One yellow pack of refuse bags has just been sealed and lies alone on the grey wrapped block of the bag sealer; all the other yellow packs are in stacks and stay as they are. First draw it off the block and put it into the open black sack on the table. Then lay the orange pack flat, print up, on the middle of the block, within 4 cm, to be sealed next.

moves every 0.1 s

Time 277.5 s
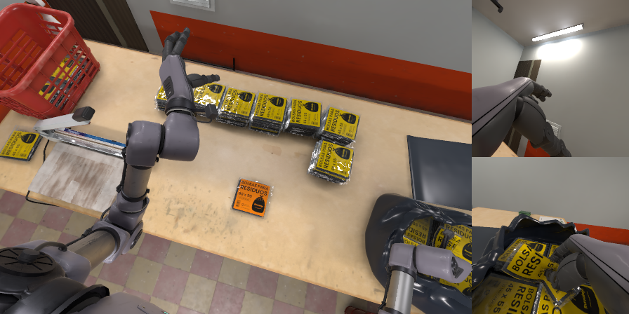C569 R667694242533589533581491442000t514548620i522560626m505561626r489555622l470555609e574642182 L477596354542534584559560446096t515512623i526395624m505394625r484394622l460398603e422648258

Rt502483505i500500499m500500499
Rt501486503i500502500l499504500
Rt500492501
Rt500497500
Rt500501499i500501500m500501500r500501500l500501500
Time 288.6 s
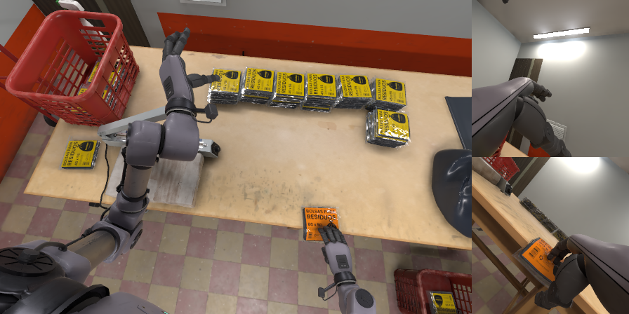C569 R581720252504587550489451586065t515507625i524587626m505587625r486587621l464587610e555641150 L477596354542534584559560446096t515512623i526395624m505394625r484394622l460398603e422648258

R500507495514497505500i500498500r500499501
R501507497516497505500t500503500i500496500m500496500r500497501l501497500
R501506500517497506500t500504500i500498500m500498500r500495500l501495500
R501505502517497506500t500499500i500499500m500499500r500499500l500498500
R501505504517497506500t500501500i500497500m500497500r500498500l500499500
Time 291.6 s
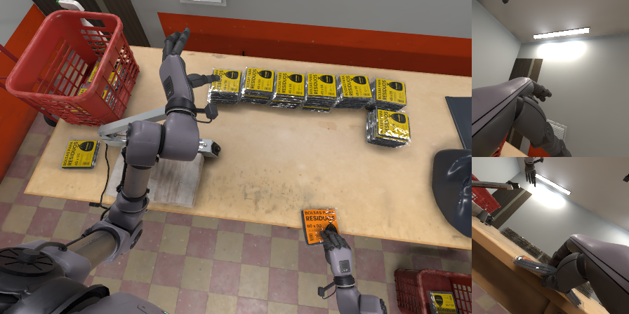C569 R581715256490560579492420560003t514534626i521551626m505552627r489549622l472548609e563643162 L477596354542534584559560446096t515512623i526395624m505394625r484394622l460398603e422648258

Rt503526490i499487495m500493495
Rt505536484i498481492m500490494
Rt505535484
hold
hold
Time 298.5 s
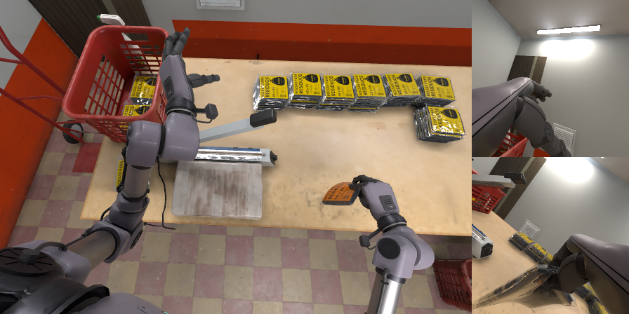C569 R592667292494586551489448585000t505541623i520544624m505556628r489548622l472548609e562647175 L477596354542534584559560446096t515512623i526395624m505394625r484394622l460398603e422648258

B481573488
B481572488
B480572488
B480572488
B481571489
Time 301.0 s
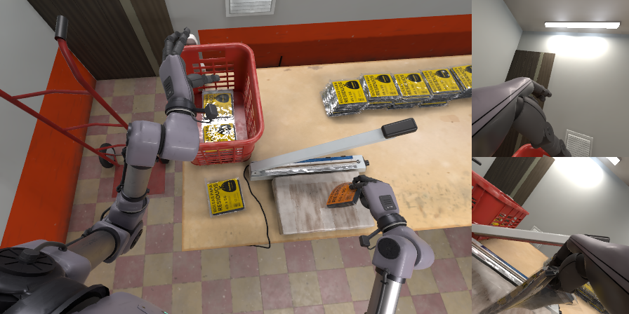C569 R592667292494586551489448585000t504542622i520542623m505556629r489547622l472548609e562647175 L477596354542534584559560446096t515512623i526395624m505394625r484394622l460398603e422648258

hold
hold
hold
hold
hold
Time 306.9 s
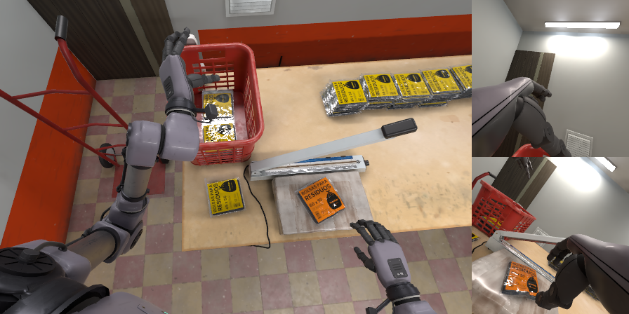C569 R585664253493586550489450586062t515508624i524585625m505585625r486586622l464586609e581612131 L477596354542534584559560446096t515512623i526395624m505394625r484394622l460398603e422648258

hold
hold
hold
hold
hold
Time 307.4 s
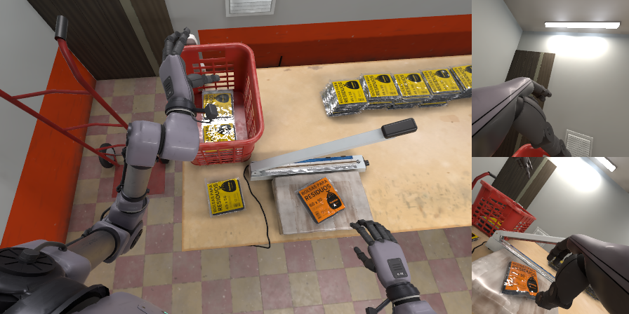C569 R585664253493586550489450586062t515508624i524585625m505585625r486586622l464586609e581612131 L477596354542534584559560446096t515512623i526395624m505394625r484394622l460398603e422648258

done
